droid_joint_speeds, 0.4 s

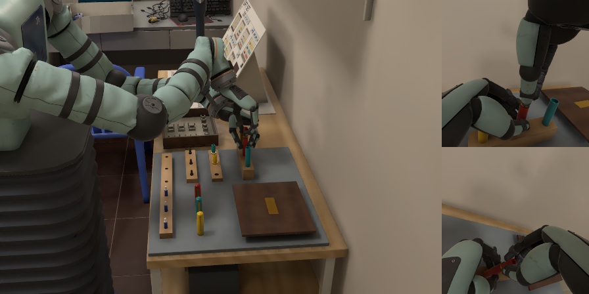R joints 67 7 -50 72 69 -141 150, 550 -8 110, 0 0 -100, 74 -67 1, 3, tips 13 32 104, 20 48 105, 6 47 105. L joints 32 15 -24 86 59 -50 58, 552 -5 67, 0 -82 -57, -100 1 0, 7, tips 13 -29 104, 20 -48 105, 5 -49 106. Torso joints 284. Base. Camera 391 -1082 661, 8 87 -48, 100 -9 0

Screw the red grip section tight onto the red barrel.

[-0.03, 0.26, -0.15, 0.33, -0.17, 0.54, -0.72, 0.94, -0.002, -0.014, 0.003, 0.001, 0.013, 0.003, 0.000, 0.009, 0.003, 0.00, 0.00, 0.00, 0.00, 0.00, 0.00, 0.00, 0.88, -0.002, 0.024, 0.006, 0.001, -0.012, 0.004, 0.001, -0.017, 0.006, 0.000, 0.000, 0.000, 0.000]
